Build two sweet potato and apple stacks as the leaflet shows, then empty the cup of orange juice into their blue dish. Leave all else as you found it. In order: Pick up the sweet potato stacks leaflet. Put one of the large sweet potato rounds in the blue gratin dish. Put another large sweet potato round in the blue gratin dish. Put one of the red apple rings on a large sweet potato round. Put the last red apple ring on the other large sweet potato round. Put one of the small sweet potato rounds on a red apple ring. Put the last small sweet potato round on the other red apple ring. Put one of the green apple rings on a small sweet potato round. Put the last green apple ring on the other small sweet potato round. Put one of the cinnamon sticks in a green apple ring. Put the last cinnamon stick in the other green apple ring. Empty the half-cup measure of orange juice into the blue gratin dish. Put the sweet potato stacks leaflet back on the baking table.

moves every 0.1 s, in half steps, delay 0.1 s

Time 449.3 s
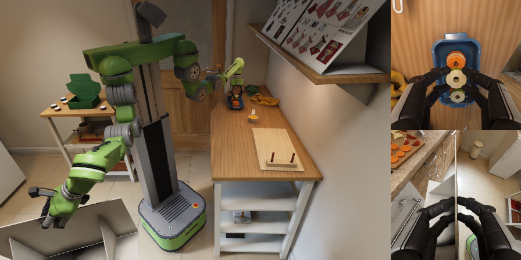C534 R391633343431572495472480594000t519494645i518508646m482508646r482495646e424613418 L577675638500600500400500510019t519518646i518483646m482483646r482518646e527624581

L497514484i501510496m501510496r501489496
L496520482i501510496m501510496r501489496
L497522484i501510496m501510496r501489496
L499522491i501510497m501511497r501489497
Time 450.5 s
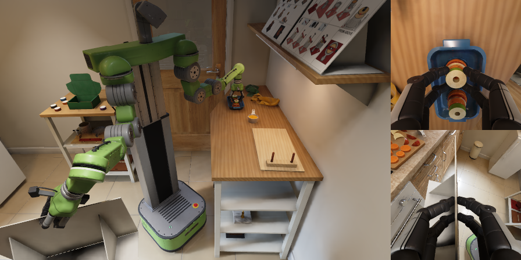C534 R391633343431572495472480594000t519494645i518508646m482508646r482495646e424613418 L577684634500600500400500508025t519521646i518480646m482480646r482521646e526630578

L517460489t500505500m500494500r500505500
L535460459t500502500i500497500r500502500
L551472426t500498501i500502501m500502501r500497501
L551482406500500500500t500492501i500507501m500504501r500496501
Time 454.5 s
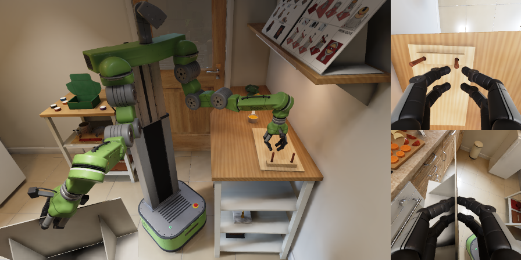C534 R391633342431572495472480594000t518494645i518508645m482508646r482495646e424613419 L597669463500600500400500509020t519518646i518482647m482482647r482518646e534618507

hold
L499512504
L499526504
L499532504
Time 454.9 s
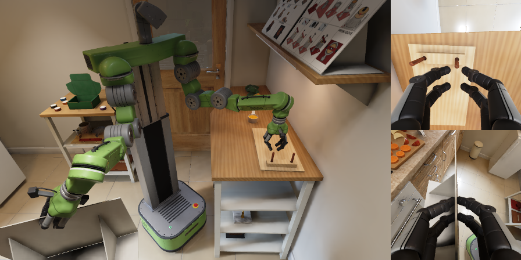C534 R391633343431572495472480594000t518494645i518508645m482508646r482495646e424613419 L597670464500600500400500509020t519518646i518482647m482482647r482518646e534618507

L499530504
L499524504
L499516502
L499508502
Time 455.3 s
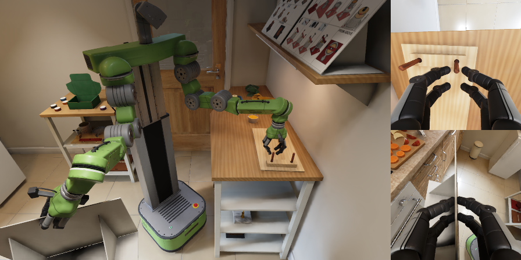C534 R391633342431572495472480594000t518494645i518508645m482508646r482495646e424613419 L597676464500600500400500509020t519518646i518482647m482482647r482518646e533622507

hold
hold
Lt500498500i500503500m500503500r500498500
Lt500496500i500505500m500505500r500495500
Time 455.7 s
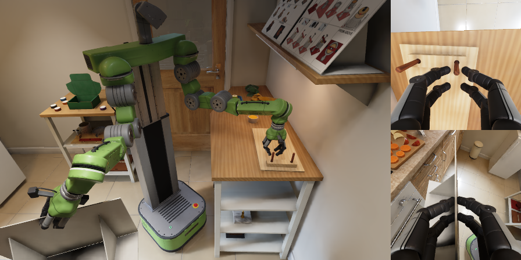C534 R391633342431572495472480594000t518494645i518508645m482508646r482495646e424613419 L597677464500600500400500509020t519518646i518482647m482482647r482518646e533622507

Li500505500m500505500
Lt500496500i500505500m500505500r500495500
Lt500496500i500505500m500505500r500495500
Lt500496500i500505500m500505500r500495500
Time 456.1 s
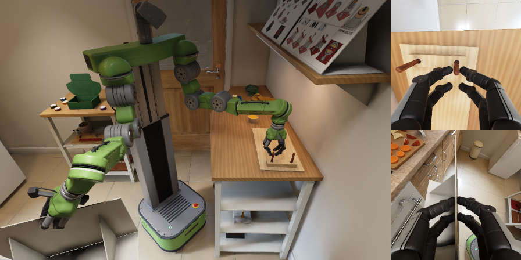C534 R391633342431572495472480594000t518494645i518508645m482508646r482495646e424613419 L597677464500600500400500509011t519514646i518487647m482487647r482513647e533622507

Lt500501500i500501500m500506500r500495500
Lm500506500r500495500
Lr500495500
Lt500493498i500510496m500506496r500494497
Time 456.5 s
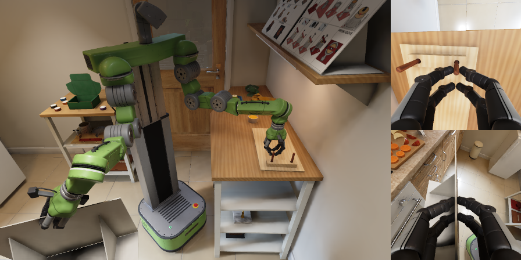C534 R391633342431573495472480594000t518494645i518508645m482508646r482495646e424613419 L597677464500600500400500509009t519514647i518488647m482493647r482508647e533622507

Lt500488496i500517493m500513493r500487493
Lt500485494i500522490m500518489r500482489
hold
Lt500486494
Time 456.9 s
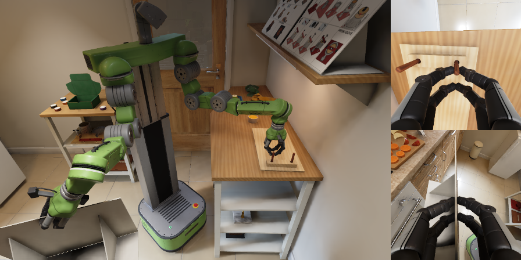C534 R391633342431572495472480594000t518494645i518508645m482508646r482495646e424613419 L597677464500600500400500509005t519512646i518490647m482494646r482505646e533622507

L499494504
L499476504
L500454506
L507442517
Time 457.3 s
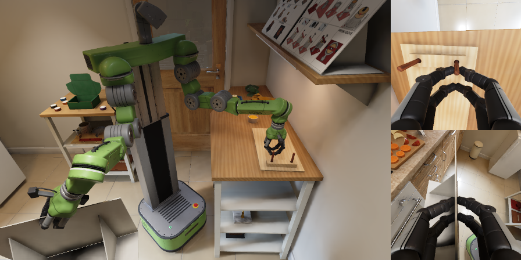C534 R391633342431572495472480594000t518494645i518508645m482508646r482495646e424613419 L597676464500600500400500509005t519511646i518491647m482495645r482505645e533621507

Re501496498 L512448538e511482510
L521470568e511498525
Re501496498 L527492594e508510539
Re501496498 L528504609e506514544
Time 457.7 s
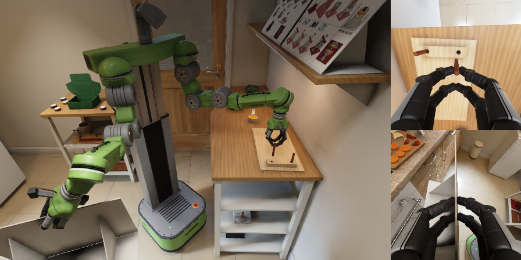C534 R391633342431573495472480594000t518494645i518508645m482508646r482495646e424612419 L600666471501600500400501509005t519511646i518491647m482495645r482505645e534618510

L527506611
L524506610
L519506610
L516506609
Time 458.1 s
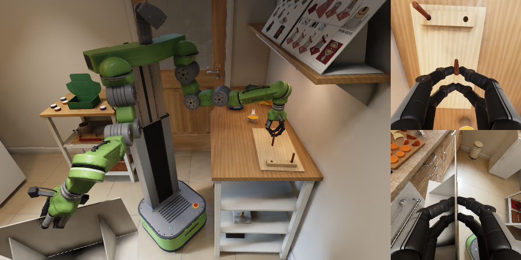C534 R391633343431572495472480594000t518494645i518508645m482508646r482495646e424612419 L606667493500600499400500509005t519511646i518491647m482495645r482505645e534621520

L513504610
L510502611
L508500613
L503500613
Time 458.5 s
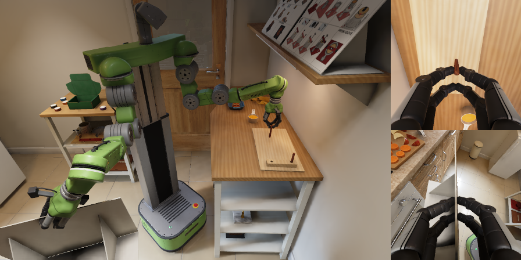C534 R391633343431573495472480594000t518494645i518508645m482508646r482495646e424612419 L609668516500600499400500509005t519511646i518491647m482495645r482505645e534622529

L500500612
Rt501512495 L496498611
L494496610
L491494611
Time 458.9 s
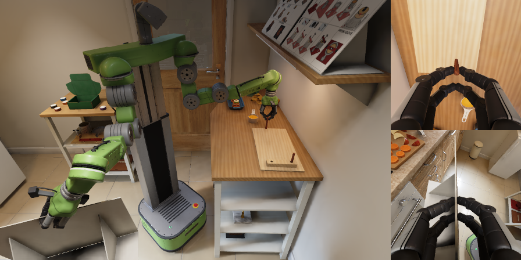C534 R391633343431572495472480594000t518494645i518508645m482508646r482495646e424612419 L609668540500600499400500509005t519511646i518491647m482495645r482505645e534623538

L488494610
L486492609
L483492611
L479492609
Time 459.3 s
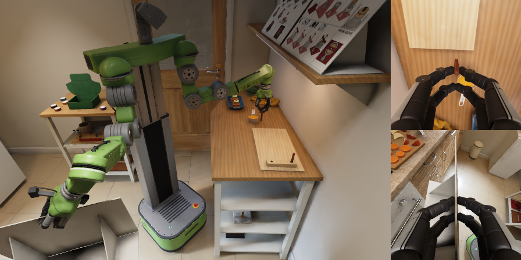C534 R391633343431572495472480594000t519494646i518508646m482508646r482495646e424612419 L607667563500600499400500509005t519511646i518491647m482495645r482505645e534623547

L478492609
L476490608
L474490607
L472490607
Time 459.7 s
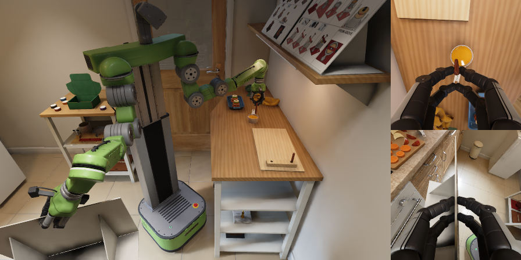C534 R391633343431572495472480594000t519494646i518508646m482508646r482495646e424612419 L602665585500600499400500509005t519511646i518491647m482495645r482505645e534622557

L470490606
L467490607
L467490607
L468490605
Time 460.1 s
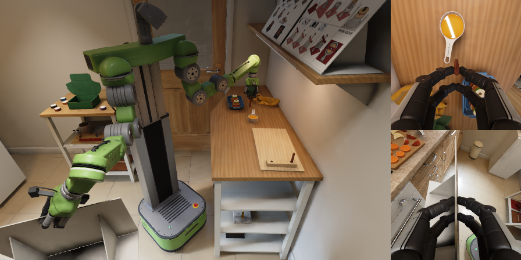C534 R391633343431572495472480594000t519494646i518508646m482508646r482495646e424612419 L597663608500600499400500509005t519511646i518491647m482495645r482505645e534619567

L468490605
L466492605
L464492604
L464494604
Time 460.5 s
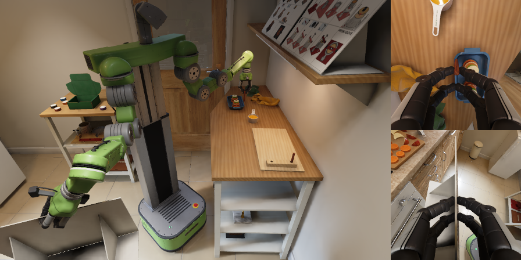C534 R391633343431572495472480594000t519494646i518508646m482508646r482495646e424612419 L590662630500600499400500509005t519511646i518491647m482495645r482505645e535616580

L466494607
L466496605
L468500601
Rt500513493 L474506582
